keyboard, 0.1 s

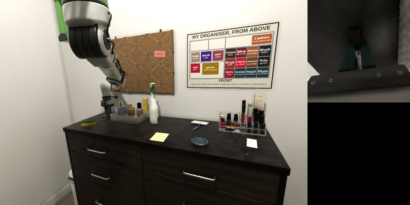R -377 347 1187, 0 100 0, 86 0 -51, 16. Base. Camera 361, -1 22 98, 100 5 0

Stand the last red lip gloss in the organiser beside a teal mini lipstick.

> f1 x6
